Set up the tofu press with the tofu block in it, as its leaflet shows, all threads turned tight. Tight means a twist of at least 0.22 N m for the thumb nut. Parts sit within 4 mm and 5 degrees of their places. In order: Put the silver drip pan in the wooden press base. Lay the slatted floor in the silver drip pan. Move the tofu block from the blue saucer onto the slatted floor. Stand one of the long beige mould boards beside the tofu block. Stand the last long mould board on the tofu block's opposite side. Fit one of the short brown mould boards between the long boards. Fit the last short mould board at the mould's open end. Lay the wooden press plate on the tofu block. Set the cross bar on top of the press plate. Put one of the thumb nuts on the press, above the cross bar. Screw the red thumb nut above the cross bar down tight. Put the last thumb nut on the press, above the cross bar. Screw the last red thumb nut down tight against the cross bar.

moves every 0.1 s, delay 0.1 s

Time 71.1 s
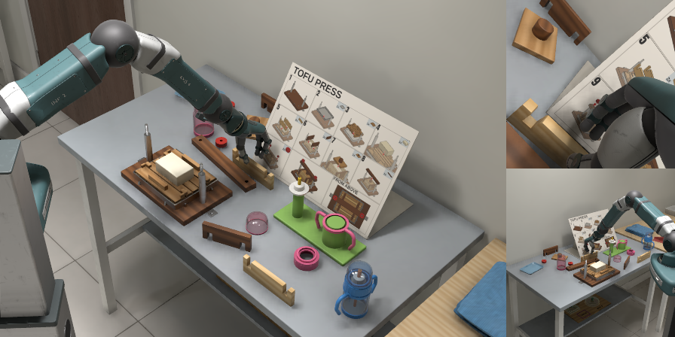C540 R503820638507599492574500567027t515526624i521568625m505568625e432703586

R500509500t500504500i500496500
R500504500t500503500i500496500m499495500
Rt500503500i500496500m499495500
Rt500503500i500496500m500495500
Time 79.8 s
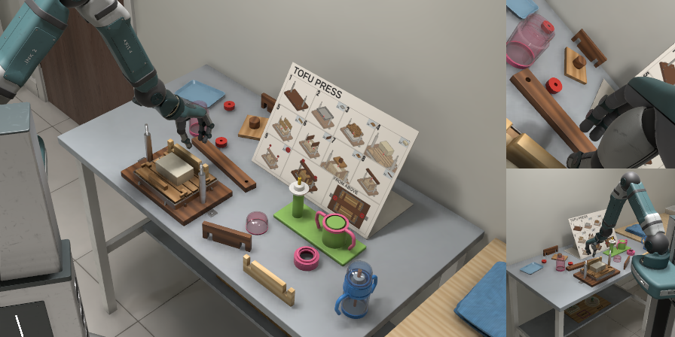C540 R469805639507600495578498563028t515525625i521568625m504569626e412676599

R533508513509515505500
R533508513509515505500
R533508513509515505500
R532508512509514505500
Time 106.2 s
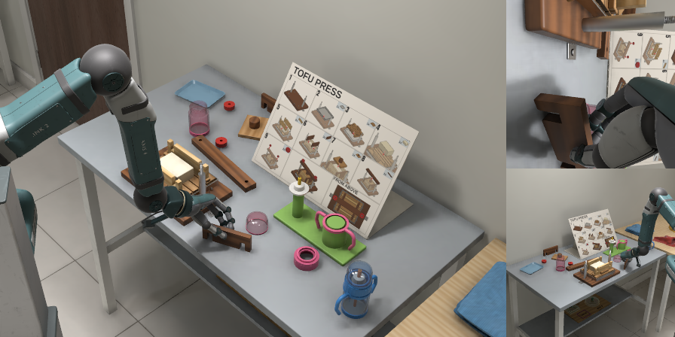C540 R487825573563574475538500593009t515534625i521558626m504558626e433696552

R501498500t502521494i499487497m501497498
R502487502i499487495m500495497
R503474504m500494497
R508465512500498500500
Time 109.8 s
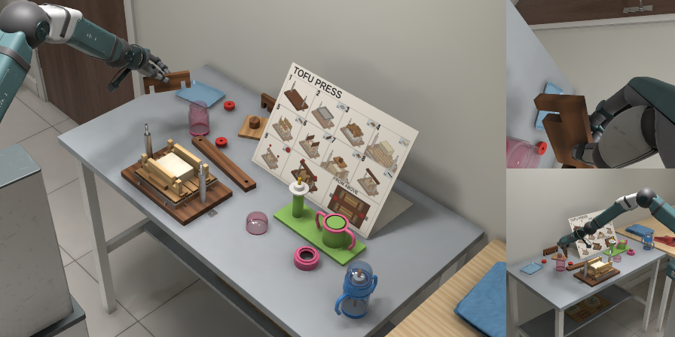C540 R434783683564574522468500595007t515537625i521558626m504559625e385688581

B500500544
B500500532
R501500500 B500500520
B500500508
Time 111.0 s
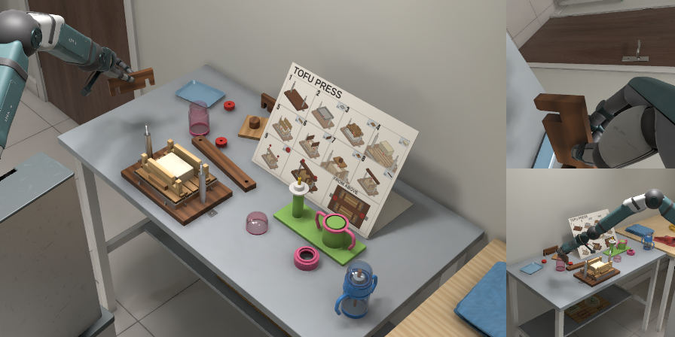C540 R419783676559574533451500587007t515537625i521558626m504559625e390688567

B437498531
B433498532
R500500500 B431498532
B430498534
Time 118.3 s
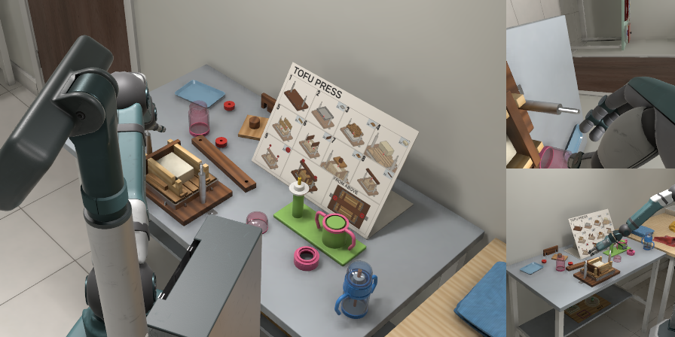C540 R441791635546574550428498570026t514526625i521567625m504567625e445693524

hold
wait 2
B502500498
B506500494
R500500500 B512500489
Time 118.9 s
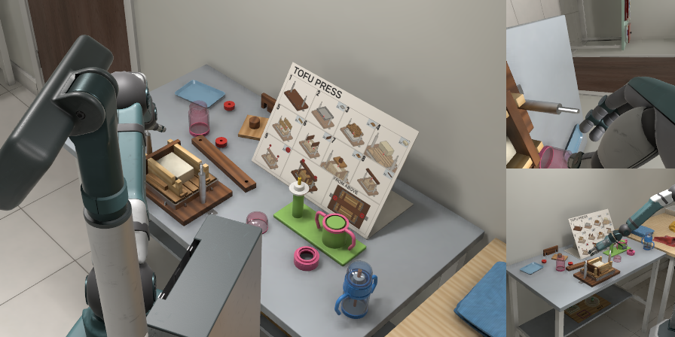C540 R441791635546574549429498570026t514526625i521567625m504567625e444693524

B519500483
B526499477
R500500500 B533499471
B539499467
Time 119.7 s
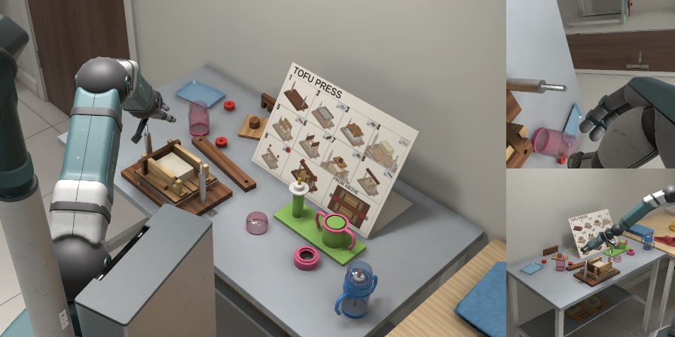C540 R449791648554574540442498582026t514526625i521567625m504567625e432693540

B562497446
R500500500 B566496443
B568496442
B570496441
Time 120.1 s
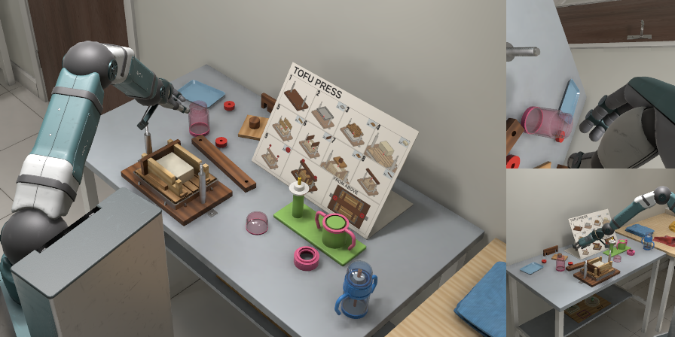C540 R459791659560574531457498590026t514526625i521567625m504567625e423693556

B572496440
B573496438
B573496437
R501500500 B573495437
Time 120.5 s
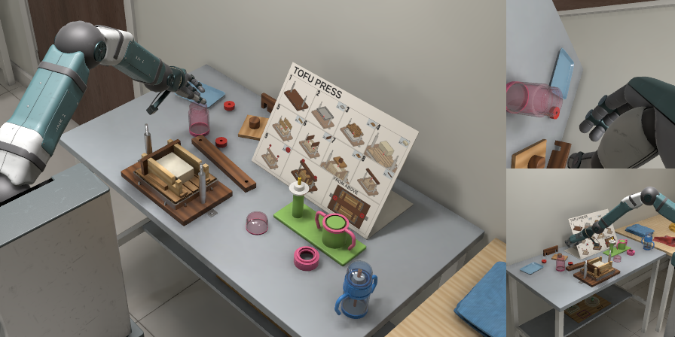C540 R470791671565574519474498597026t514526625i521567625m504567625e416693576

B572495438
B570496441
B567496444
B564496445
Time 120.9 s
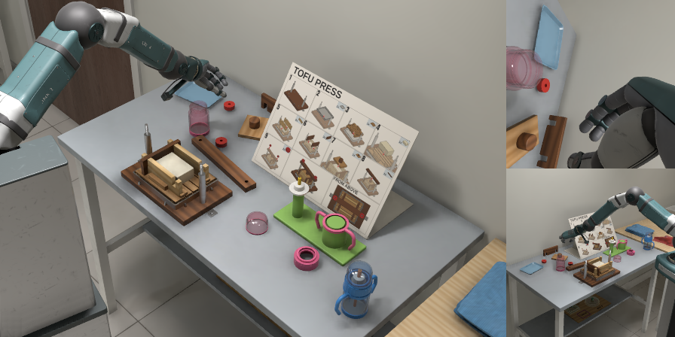C540 R486791680567574505495498600026t514526625i521567625m504567625e414693596

B561496448
B558497452
B554497455
B549497459
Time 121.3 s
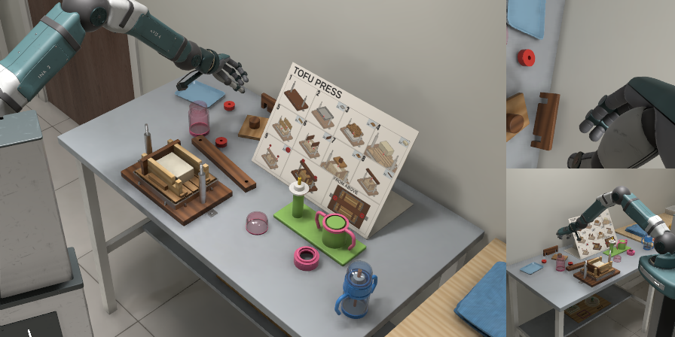C540 R497791684567574496509498600026t514526625i521567625m504567625e414693612

R500500499 B543498464
B537498470
B531498474
R500499500 B526499480
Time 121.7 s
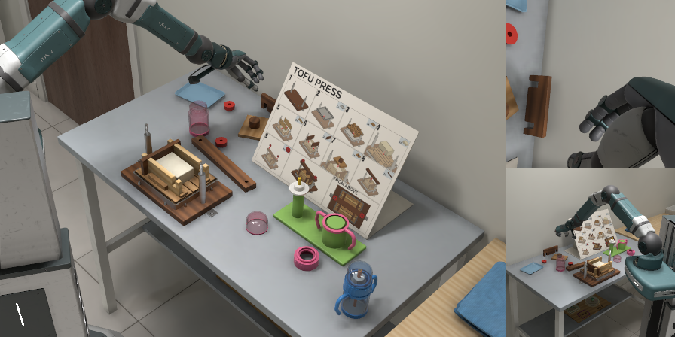C540 R508791685566574487521498598026t514526625i521567625m504567625e416693623

B519499488
R499500501 B512499493
B505499496
hold
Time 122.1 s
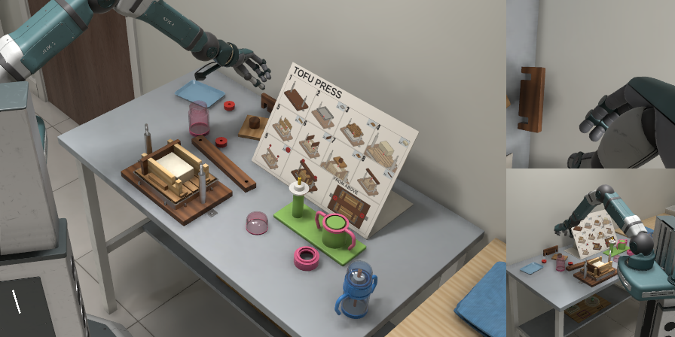C540 R510791688566574486523498597026t514526625i521567625m504567625e416693628

hold
hold
hold
hold
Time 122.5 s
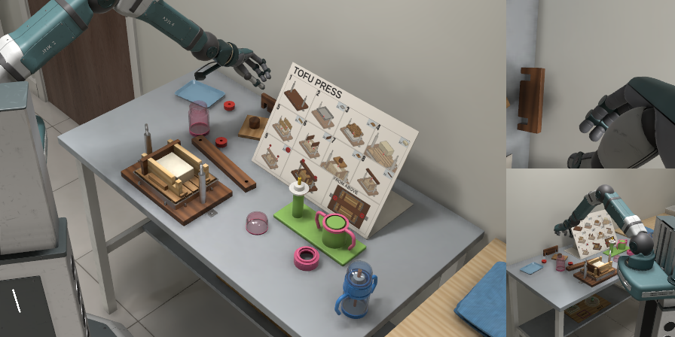C540 R510791687566574486523498597026t514526625i521567625m504567625e417693627

hold
hold
hold
R503506505505503502500 B500500500
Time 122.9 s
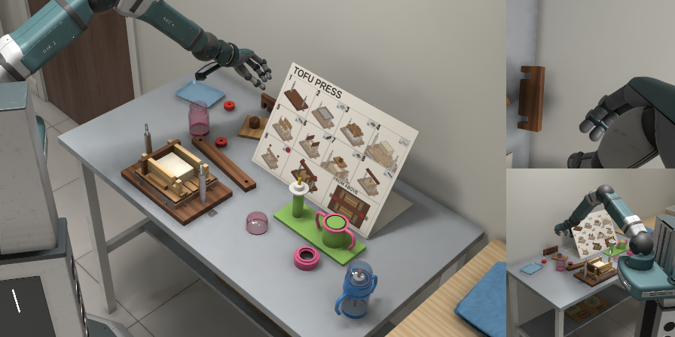C540 R510791687566574486524498597026t514526625i521567625m504567625e417693627

R506512511510507504500
R508515514513508505500
R508515514513508505500
R508516514513508505500
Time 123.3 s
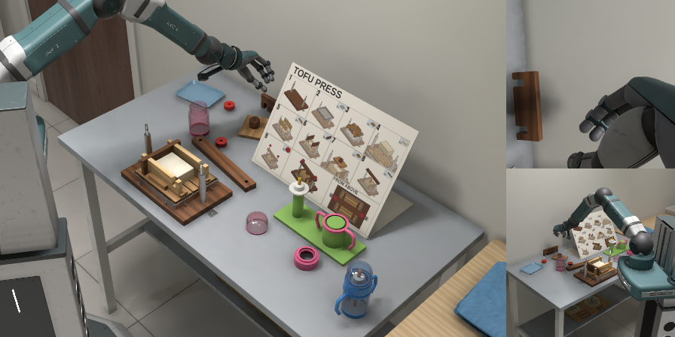C540 R513796692560579490534486593026t515526625i521567625m504567625e420700630

R508516514514508505500
R507516514514508505500
R507515513514508505500
R507515513513507505500
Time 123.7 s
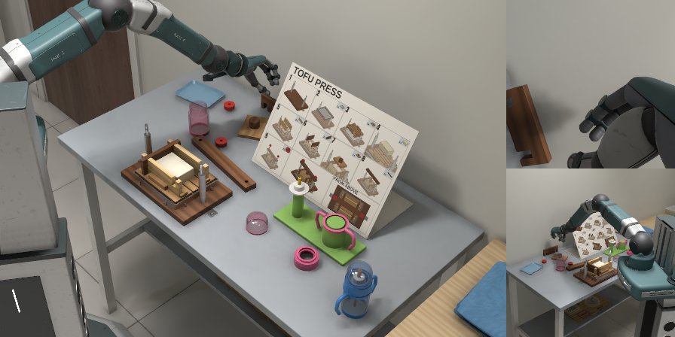C540 R516803698553585500547471584026t515526625i521567625m504567625e422710632

R508516514513507505500
R508516514514507505500
R507516513514507505500
R507514511513506505500
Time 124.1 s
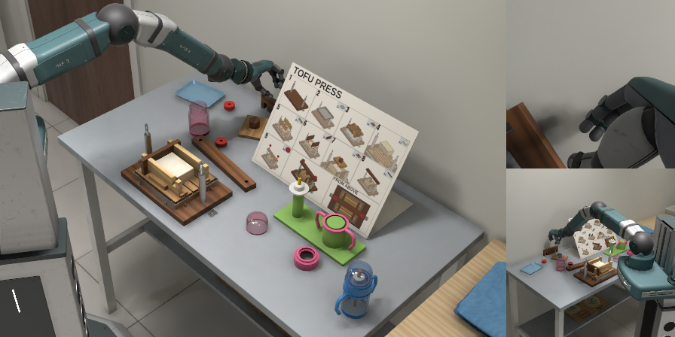C540 R519810704546588512558460571026t515526625i521567625m504567625e424722634

R506512510511505504500
R503507506507503502500
hold
hold
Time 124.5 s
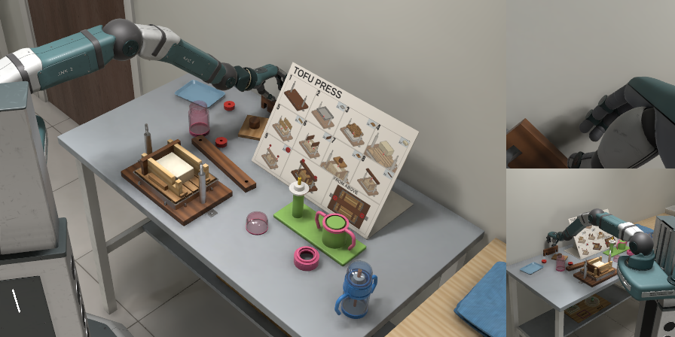C540 R521815708542588521565455561026t515526625i521567625m504567625e425728635

R500505499
R500512499
R500516500
R500517500t501507500i500495500m500495500
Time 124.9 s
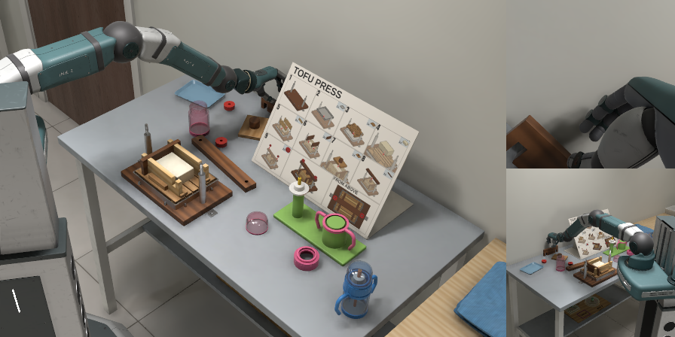C540 R521818708543588521565454561026t515526625i521567625m504567625e425732635

R500514500
R500512499t500507500i500495500m500495500
R500506500t500506500i500494500m500495500
Rt500505500i500495500m500495500
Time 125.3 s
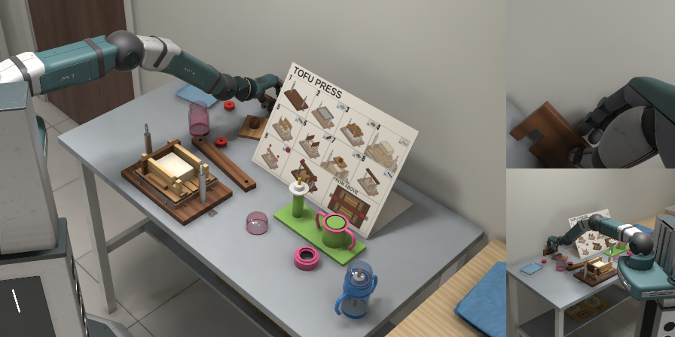C540 R521824708543588520565455561014t515533625i521562626m504562625e425737635

Rt500500499i500494500m500500499
R500500500t501507498i499497499m500498499
Rt501513495i499494497m500497498
Rt502519494i499492496m500495498
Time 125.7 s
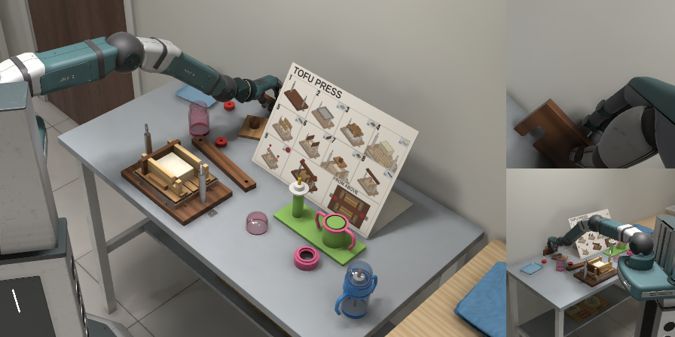C540 R521824708543588521565454561009t515535624i521558626m504560625e425737635

Rt502516494i500491496
Rt501515495m500495498
R499498499t501514495
R498488498499500500500
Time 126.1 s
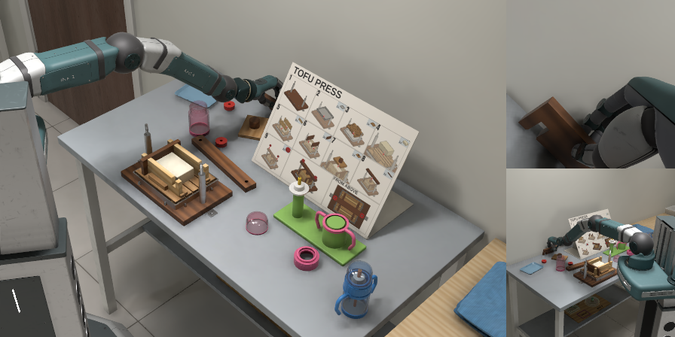C540 R521824708543588521565454561008t515537624i522558625m504560625e425737635

R494477496499500501500
R484472489497500503500
R474472481495499505500
R468472477494499506500
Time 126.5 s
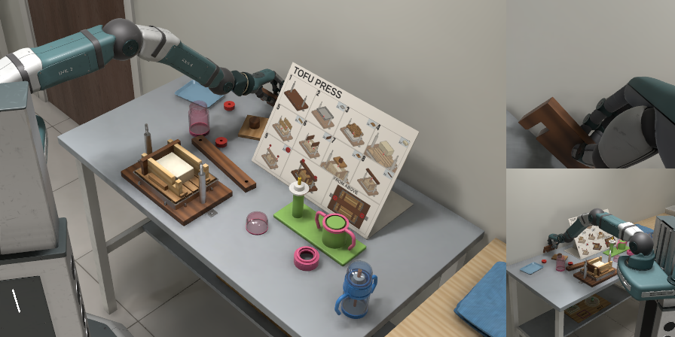C540 R516814704540590518565458563008t515537624i522558625m504560625e424718634

R466474475494499507500
R466475475493499507500
R466475475493499507500
R466475475493499508500
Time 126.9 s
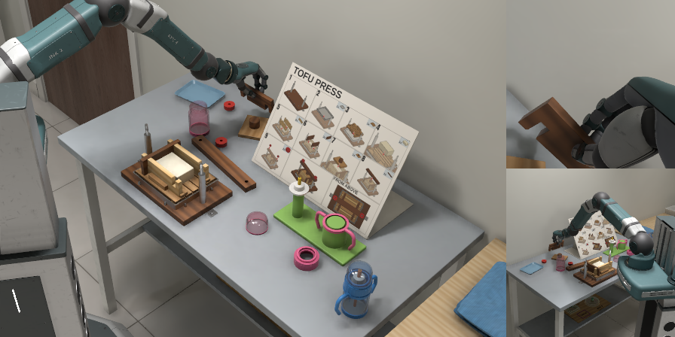C540 R501803693532594510568469567008t515536624i522558625m504560625e417696629

R468477476494499507500
R474482481495499506500
R482487487496500505500
R491493493
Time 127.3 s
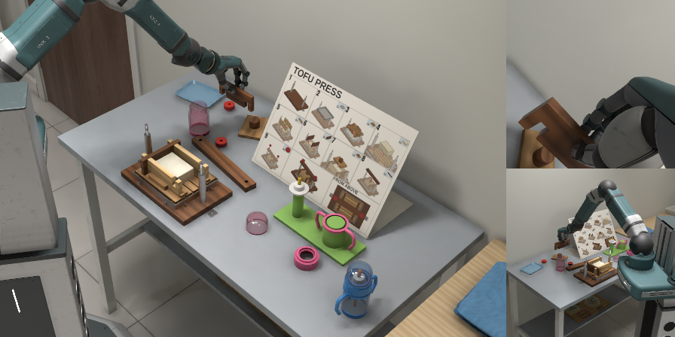C540 R489795684524597503569481570008t515536624i522558625m504560625e410683624

R497498497499500501500
hold
hold
hold
hold
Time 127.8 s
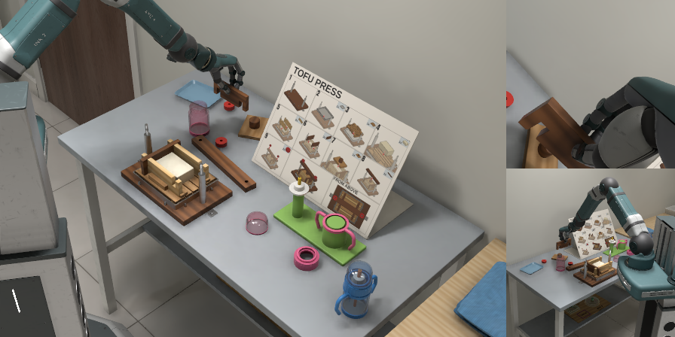C540 R487794683522597502569483570008t515536624i522558625m504560625e410682624

R500500501
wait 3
B500500502
B500500508
B500500516
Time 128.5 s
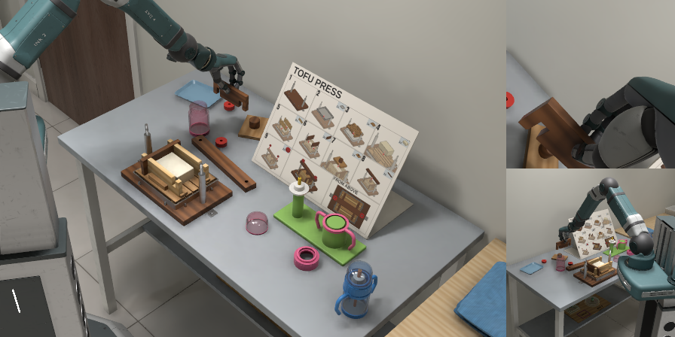C540 R486794685522597502568483571008t515536624i522558625m504560625e409682624

B500500525
R499500501 B500500534
B500500542
B500500549
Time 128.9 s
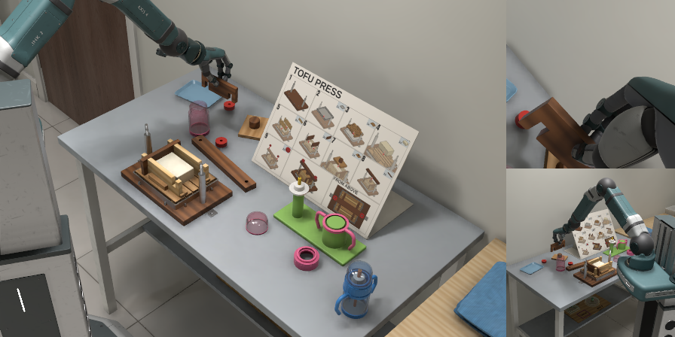C540 R475794696522597504562483577008t515536624i522558625m504560625e404682629

R499499500 B500500556
B500500562
B500500567
B500500572
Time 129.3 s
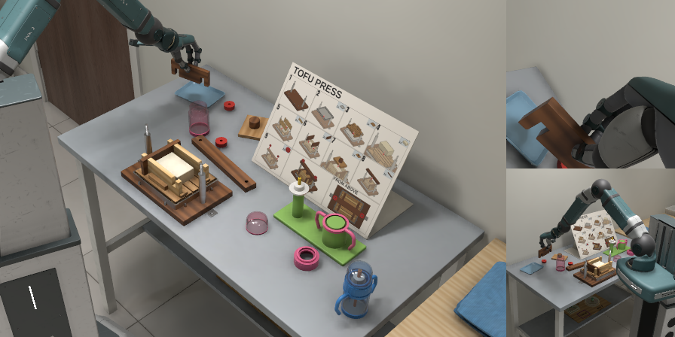C540 R446794717521597509544483588008t515537624i522558625m504560625e392682636

R499500500 B500500576
Rt500514496m501494498 B501500578
B501500581
B500500582
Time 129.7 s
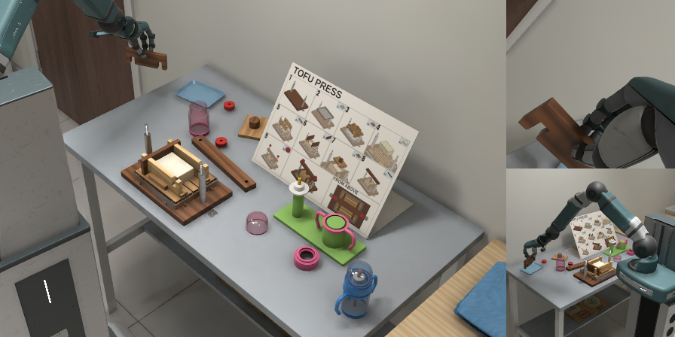C540 R408794734518597513522483596008t515536625i522558625m505559625e376682642

R500500500500500500500 B500500583
B500500583
B500500581
B500500578
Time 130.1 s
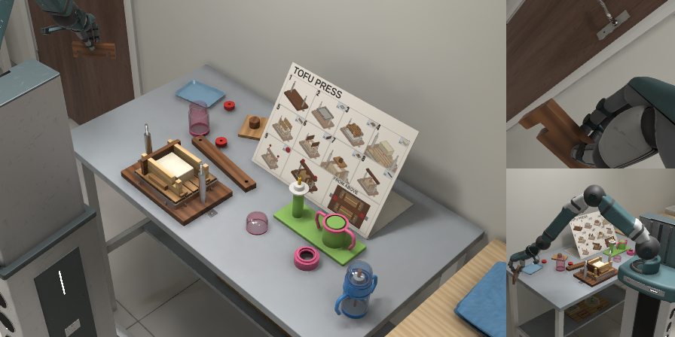C540 R366794741514597517498483598008t515536625i522558625m505559625e358682644

B500500575
B500500570
B501500566
B501500560
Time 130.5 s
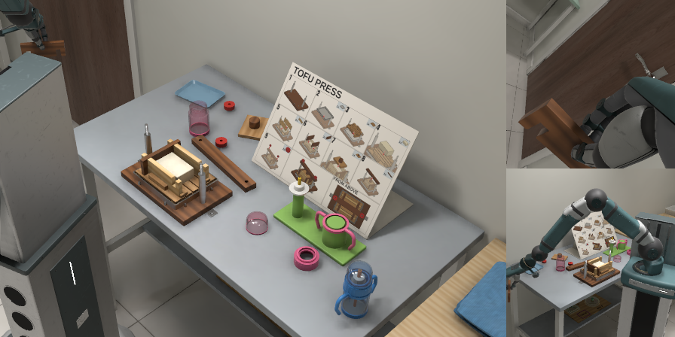C540 R335794739511597520479483596008t515536625i522558625m505559625e342682642

B500500553
R500499500 B500500546
R501499500 B500500539
B500500531
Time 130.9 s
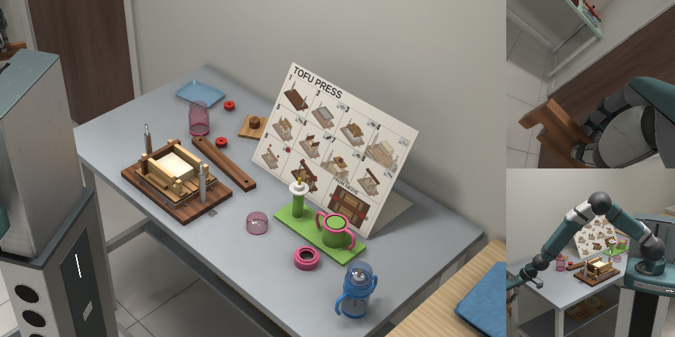C540 R311794734508597521466483592008t515536625i522558625m505559625e331682639

R500500500 B500500523
R501500500 B500500514
R501500500
B502500498
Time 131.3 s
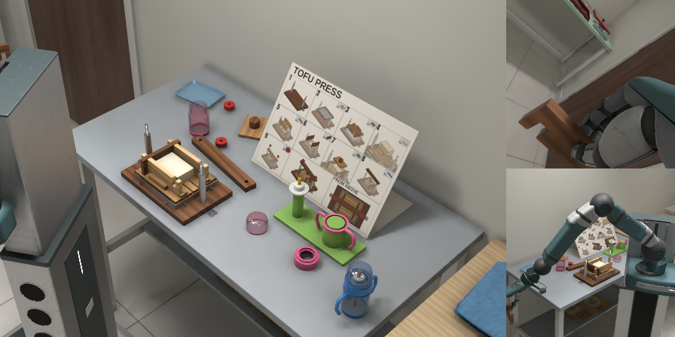C540 R303794731507597521462483591008t515536625i522558625m505559625e328682637

Rt501515494 B505500493
B509500489
B512500484
B515499480
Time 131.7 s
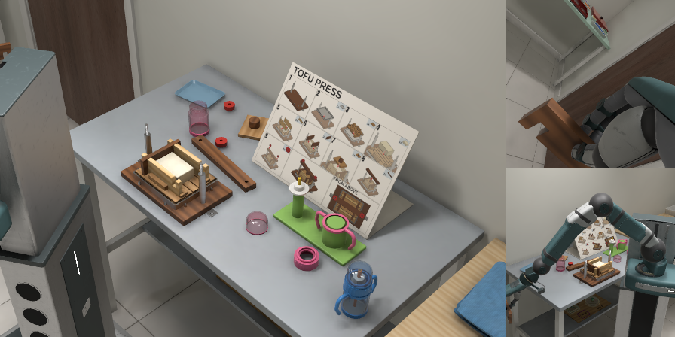C540 R305794734507597521464483592008t515536624i522558625m505559625e327682639

R501500501 B518499476
B522499473
R500500500500500500500 B525499469
B528499464
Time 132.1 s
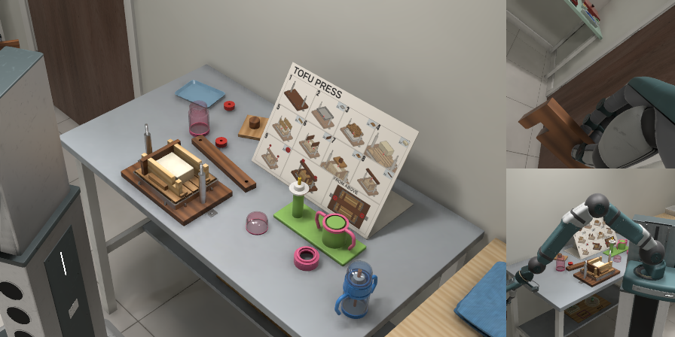C540 R311794740509597521473483595008t515536624i522558625m505559625e325682644

B531499460
B535498456
B537498452
B540498449
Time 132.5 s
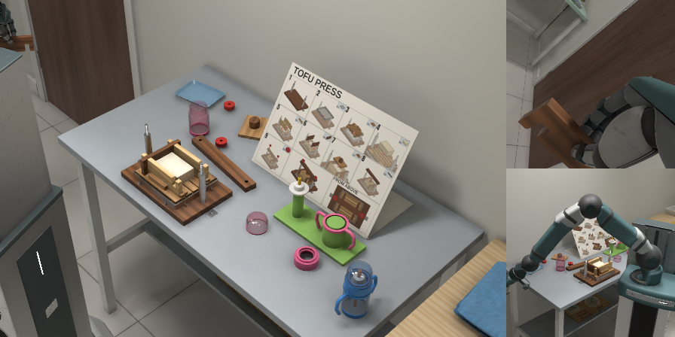C540 R320794749512597519486483597008t515536624i522558625m505559625e321682652

R501500500 B543498445
B545497441
B547497437
B550497436
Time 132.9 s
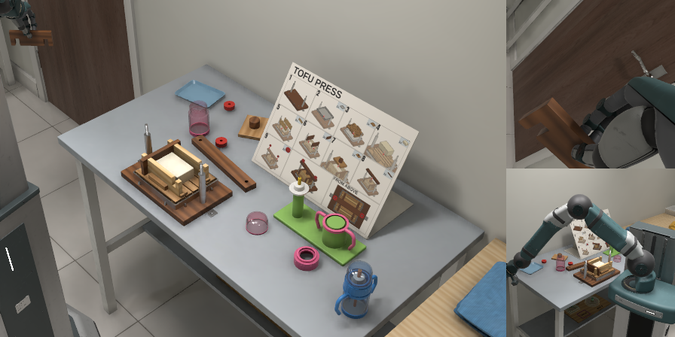C540 R334794759515597517503483598008t515536624i522558625m505559625e317682663

B553496433
R500500501 B554496429
B555496427
B558496425
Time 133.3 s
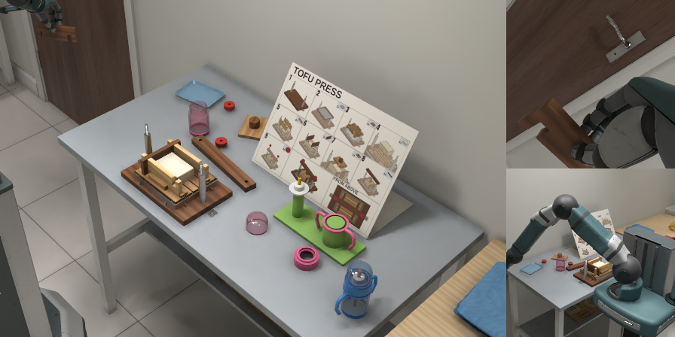C540 R353794767519597513524483595008t515536624i522558625m505559625e316682677

B560495422
Ri499492498m500494497 B561495420
R501500500 B562495420
B563495419
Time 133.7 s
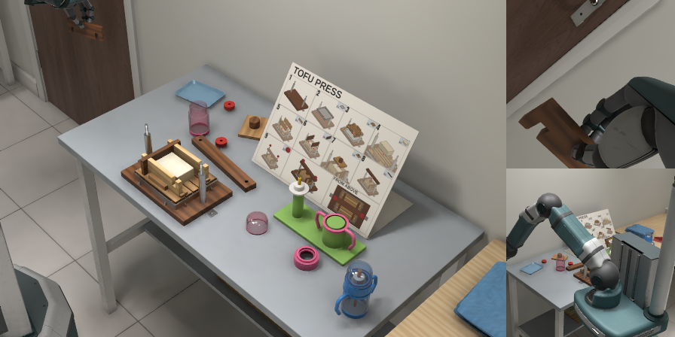C540 R378793771521597507549483585007t515536624i521558625m504559624e318682693

B564494416
B565494415
B565494416
B565494417
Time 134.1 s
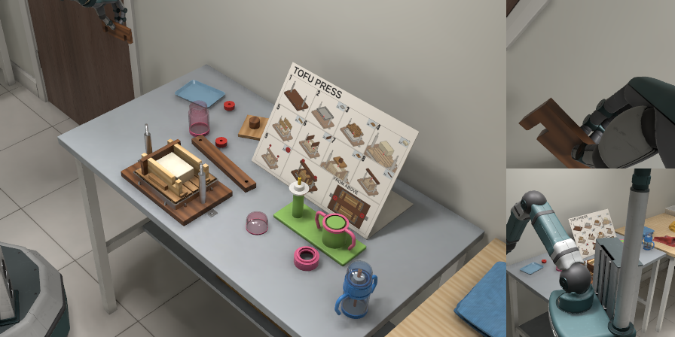C540 R403794768523597501570483569007t515536624i521558625m504559624e324682709

B566494416
B566494417
B566494417
B565494418
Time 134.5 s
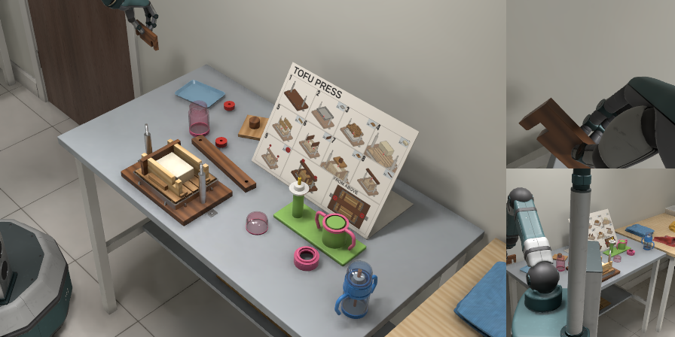C540 R424794761522597496584483551007t515536624i521558625m504559624e335682722

B564494419
B564495420
B563495423
B562495422
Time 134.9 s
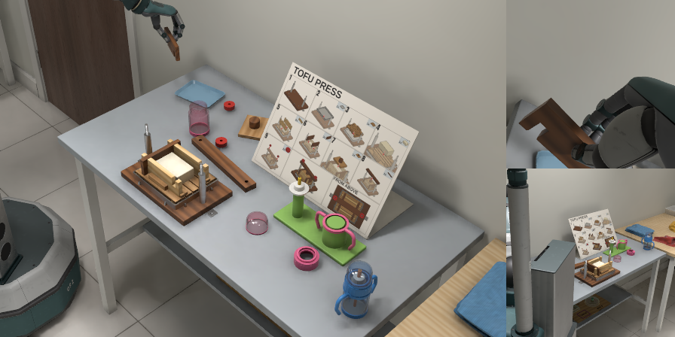C540 R444793747521597491594483528007t515536624i521558625m504559624e348682733

B561495423
B560496426
B558496429
R500500500 B556496430
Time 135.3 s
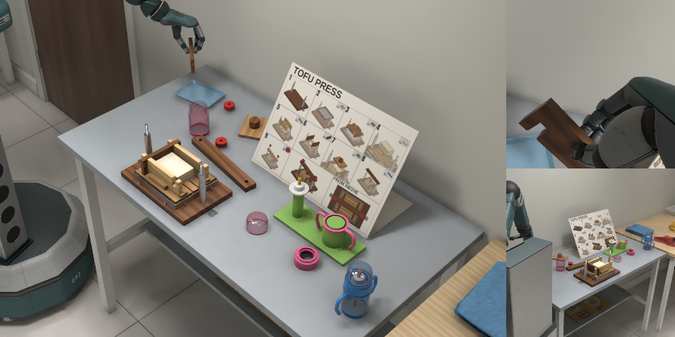C540 R460794730518597486598483504007t515536624i521558625m504559624e363682739

B554496432
B552497436
R500500500 B550497439
B548497440
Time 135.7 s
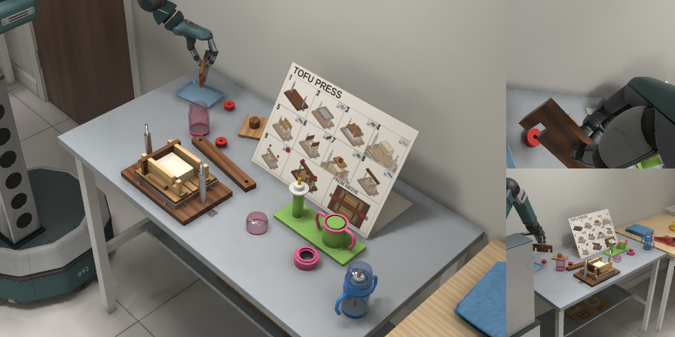C540 R469794712514597483597483483007t515536624i521558625m504559624e376682742

B546498443
B543498448
B540498450
B538498452
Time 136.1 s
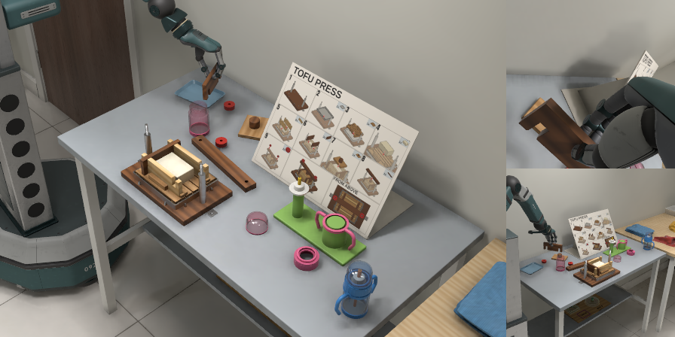C540 R474794696511597480593483467007t515536624i521558625m504559624e388682741

R500500500 B535499458
B532499462
B529499465
B526499468
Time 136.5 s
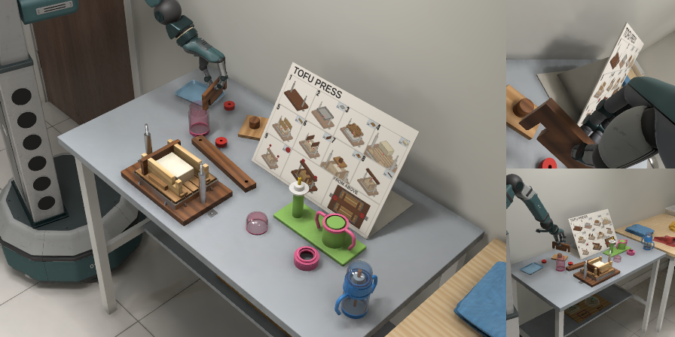C540 R476794684508597479588483455007t515536624i521558625m504559624e397682740

B523499473
R500499501 B519500477
B516500481
B513500483
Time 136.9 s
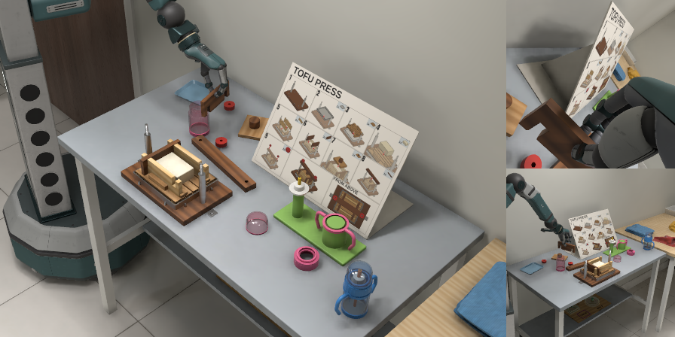C540 R477794677507597479584483448007t515536624i521558625m504559624e402682739

R500500500 B509500486
B506500491
hold
hold
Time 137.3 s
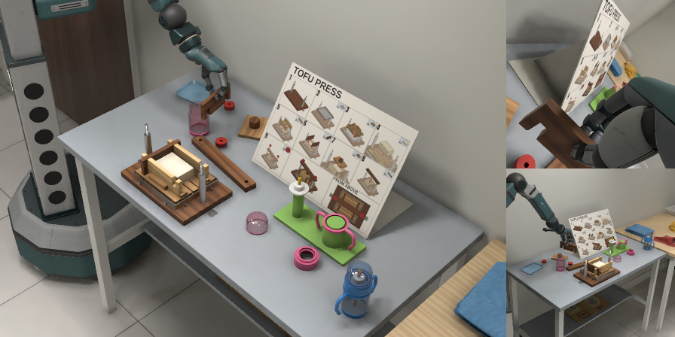C540 R478794675506597478583483446007t515536624i521558625m504559624e404682739

Rt501514495i499491496
hold
hold
hold
